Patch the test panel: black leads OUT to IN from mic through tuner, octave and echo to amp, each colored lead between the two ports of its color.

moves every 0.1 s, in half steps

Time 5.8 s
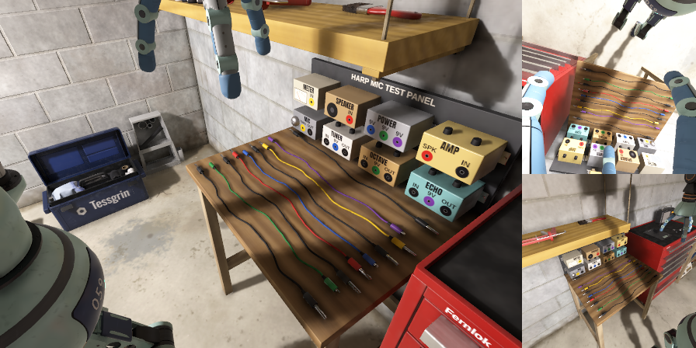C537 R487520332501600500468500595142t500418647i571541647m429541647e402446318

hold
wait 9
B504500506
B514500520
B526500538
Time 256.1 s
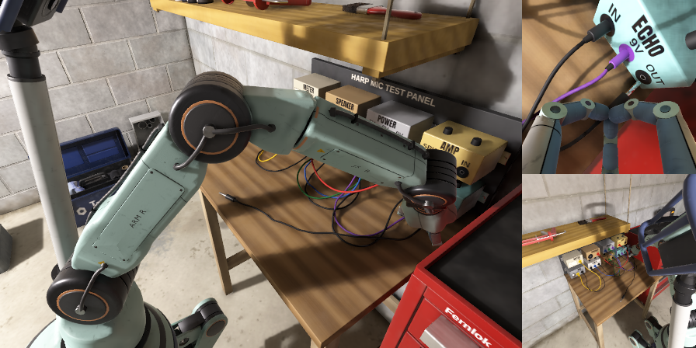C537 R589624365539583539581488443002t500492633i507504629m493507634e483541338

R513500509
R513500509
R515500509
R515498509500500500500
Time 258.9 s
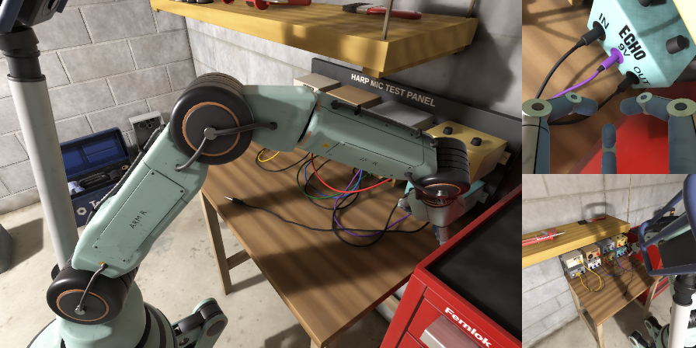C537 R589619363539584538582488443033t500475633i521512633m479512632e483541337

R455476467t500495500
R452468464t500492504i513507510m487507510
R448464465498498502500t500487512i515508513m486508513
R441462470496494501500t500485513i514508512m486508512
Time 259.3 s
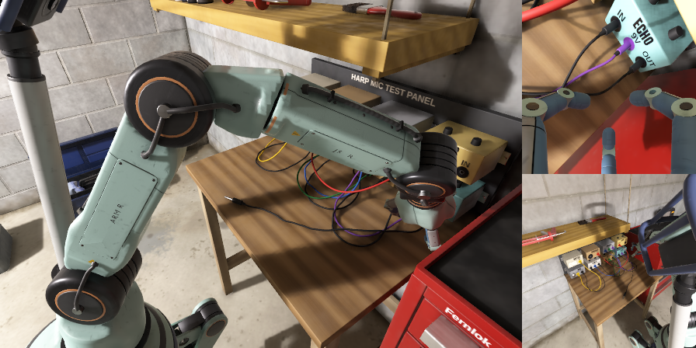C537 R578612356538584538582488444061t500464640i535520643m465520643e473532335

R435462477494488501500t500489509
R424470493487472502500
R412482511483456503500
R404496530479440504500
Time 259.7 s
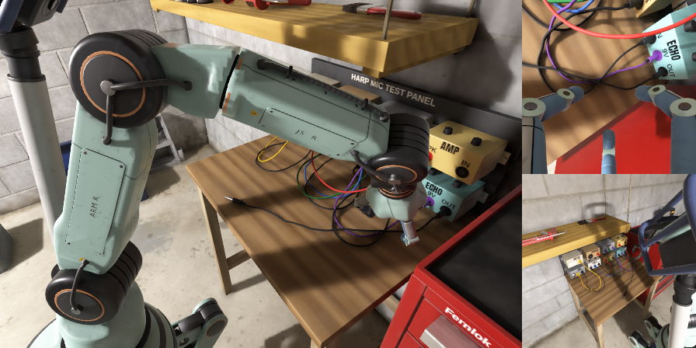C537 R560606355529588538593483468074t500456646i539523647m460523646e461525336

R397508545476426506500t500488500i496497496m504498497
R396514553479418504500t500500501
R396516555483416505500t500505497i495497494m506497494
R396516555489414506500t500505500i496498494m504497494
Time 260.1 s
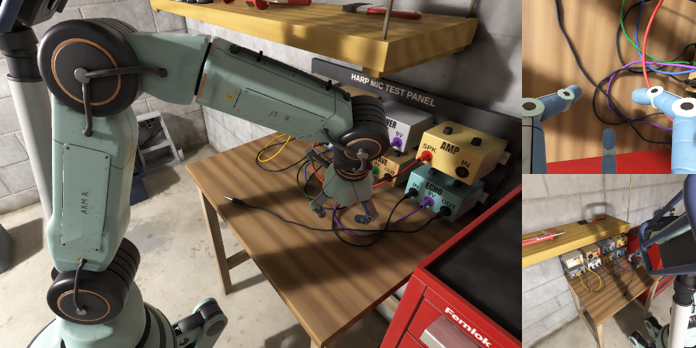C537 R536609366505594534595485529066t500456646i534519642m466520642e452522338

R398516555495414507500t500505497i496498494m504498494
R397518557502414509500t500506494i496498494m504498494
R401522560506414509500t500506494i496498494m504498494
R407524561512414511500t500505494i496498495m504498495
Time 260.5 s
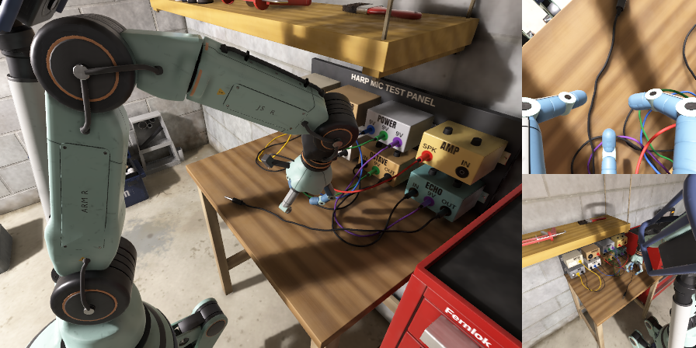C537 R513614378479593530559487580053t500462640i529517634m471517634e449521339

R415526559516416511500t500504495i496498498m504498498
R427526553518426510500t500504495i496497499m504497499
R440524547519440508500t500503496i496497500m504497500
R457516534517456507500t500503497i496497500m505497500
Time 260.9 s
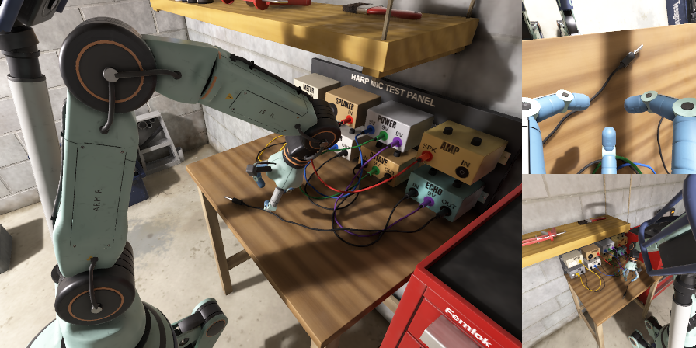C537 R498619389459588526514478597043t500467634i524514632m476514633e452523342

R473510521511472506500t500504498i496498500m505498500
R488504510506486503500t500504499i496498500m505498500
R497502504t500504499i495498500m505497500
Ri496498500m504497500
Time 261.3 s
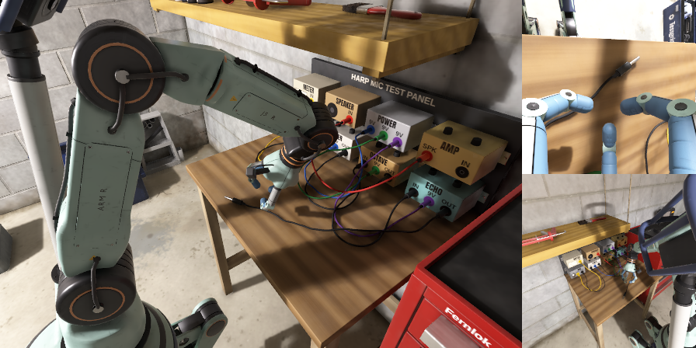C537 R495620391455586525505475597033t500471633i520511633m481511633e454524343

Rt500506500i496498500m504497500
Ri496497500m505497500
Rt500505500i496497500m505497500
Rt500505500i496497500m505497500
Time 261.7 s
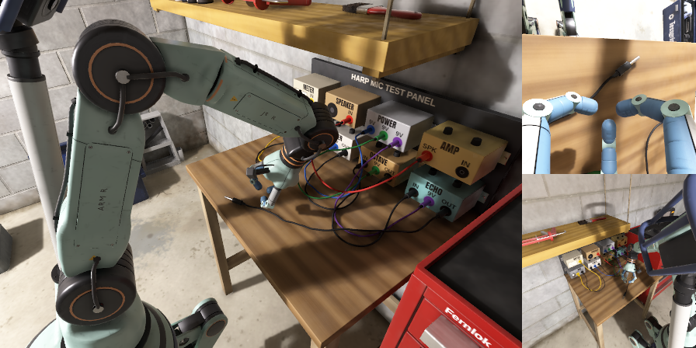C537 R495620391455586525505475597021t500477633i515508633m486508633e454524343

Rt500505500i495498500m505497500
Rt500505500i495498500m504498500
Rt500505500i495498500
Rt500505500i497498500
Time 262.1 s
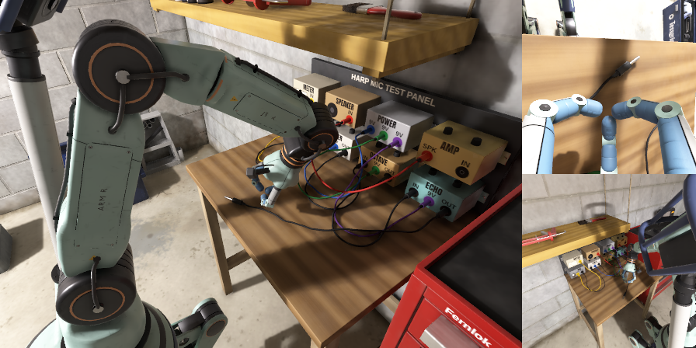C537 R495620391455586525505475597010t500483633i510506633m491505633e454524343

Rt500505500
Rt500505500
R496500501t500501499i499499499m501499499
R485504503500502500500t500502498i496498497m504498497
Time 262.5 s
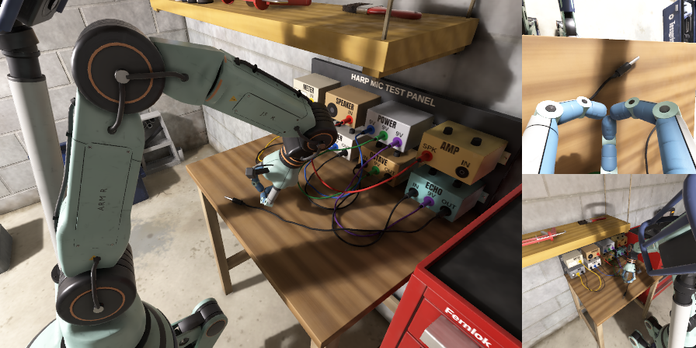C537 R494620391455586525505475597005t500487632i509505632m491505633e454524343

R470508506500506500500t500501499i499499499m501499499
R451514511500508500500t500504499i496498498m504498498
R442520513500508500500t500503499i497498498m503498498
R447524512502508500500t500499500i501501499m500500499
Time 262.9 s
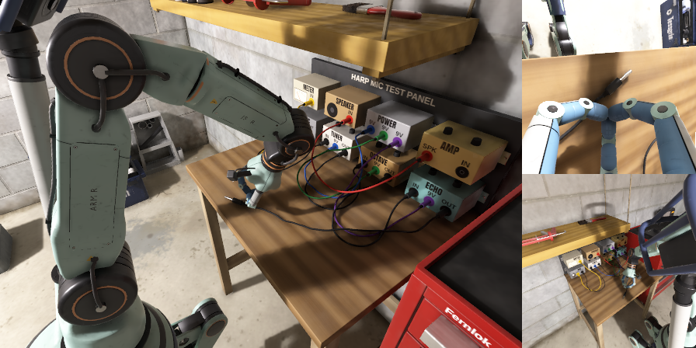C537 R484623394457586528511474596001t500490631i507503631m493504631e449522342

R460524508t500493501i506504501m494504501
R475524503500502500500t500491501i509506501m491506501
R487524502t500493501i508505502
R496520501
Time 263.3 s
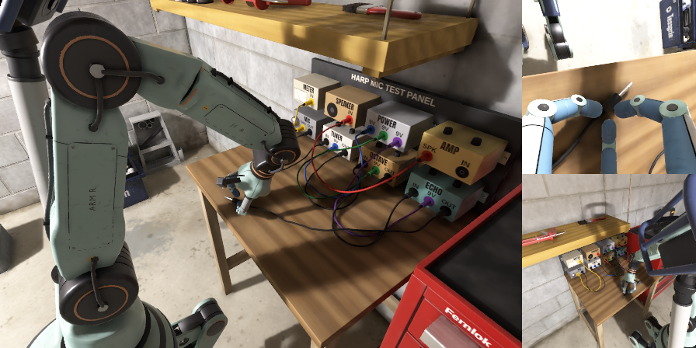C537 R479629395457586529512474596019t500482632i515508632m485509632e447521341

R498518500
R500512500
R500506500
hold
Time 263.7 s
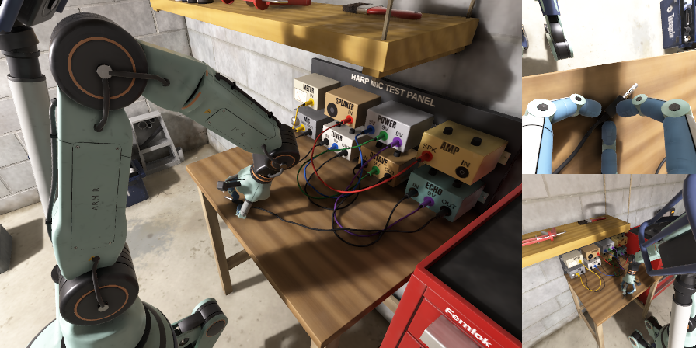C537 R479631395457586529512474596021t500481632i516509633m484509632e449522342

hold
R502504500
hold
R500504500
Rm499500501
Rt500499501
hold
Rt500504501m503497501
hold
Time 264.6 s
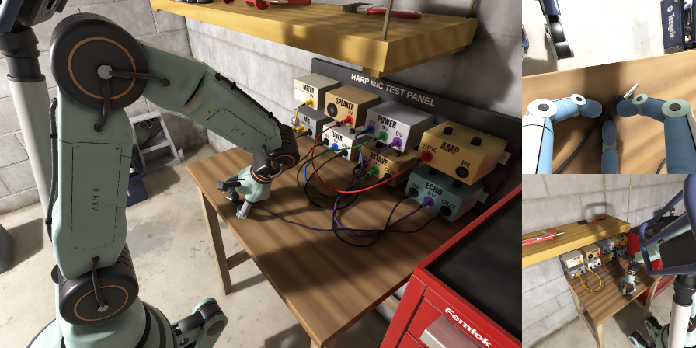C537 R479631395457586528512474596020t500482632i517509633m485509632e449522342

Rt500505500m504497500
Rt500504500m504497500
Rt500504500m504497500
Rt500504500m500499500
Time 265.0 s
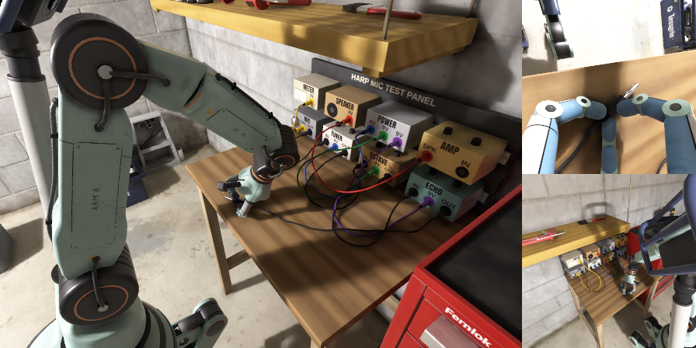C537 R479631395457586529512474596013t500488633i517509632m489507633e449522342

Rt500504500m499500499
Rt500501499i497499499m503498498
Rt500503497i494497497m506496496
R500502502
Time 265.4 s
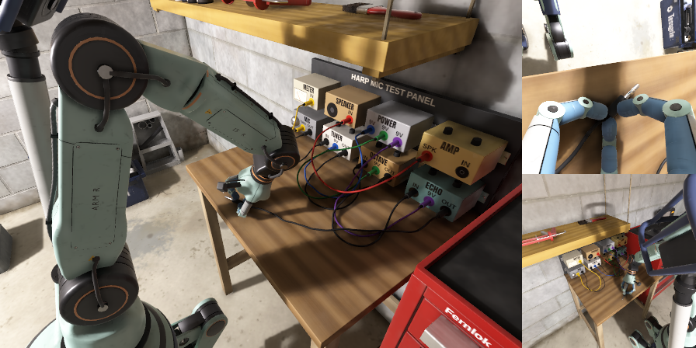C537 R479631395457586529512474596012t500489633i516509632m490506633e449522342

hold
hold
hold
R500498500
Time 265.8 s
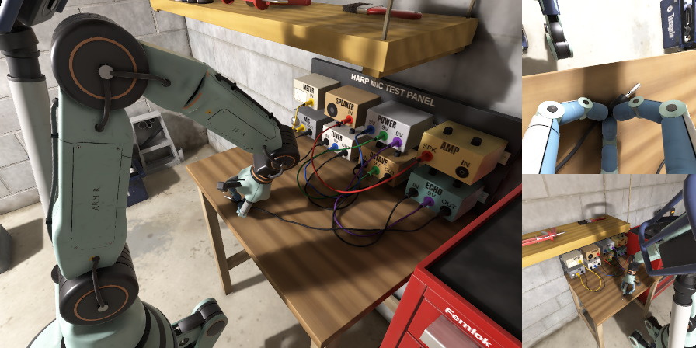C537 R479631395457586529512474596007t500490632i512507629m491506632e449522342

R500494500
R500482500500502500500m505496497
R505470497t500504498i499499500
R518458489500510500500i498499500m506496496
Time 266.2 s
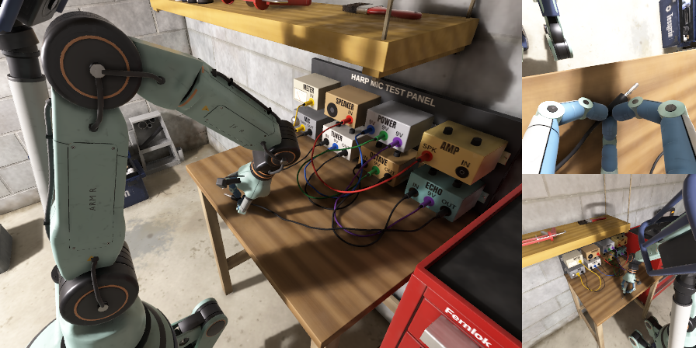C537 R480627394458586529513474596006t500490632i511507629m492506632e447521341

R534452482498520502500
R557452470497532504500t500505497i498499499m506495495
R575454460497542504500
R586458454499552504500t500506496i497498498m508494494
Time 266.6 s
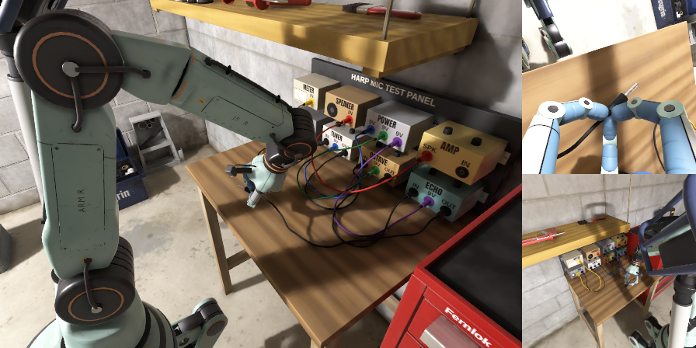C537 R491617388464585537535476590005t500490632i510506629m492506632e444520338

R595462449499558506500i496498498m509494493
R599464450497562504500t500507496i496498499m509493493
R601466452496564501500m509493493
R601466452496570499500
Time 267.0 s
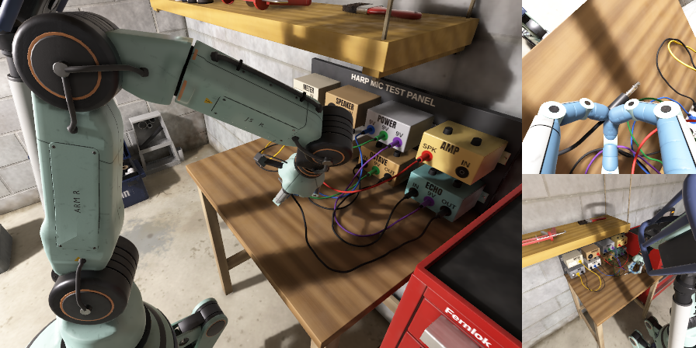C537 R514608378481585549573479565002t500491632i507505628m492507633e446520338

R600468456498574498500t500507496i498499500m510492493
R602468457503576496500
R602468457507574497500
R604470457512574500500t500508495i497498499
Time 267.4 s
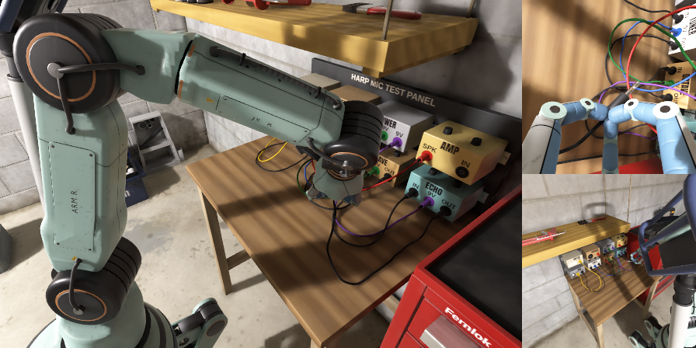C537 R537601368511584553596478516002t500491633i507504629m493507633e448521337

R603474461516572501500
R605476463516570503500
R606478468517566507500i497498498m511491491
R602484477517558509500
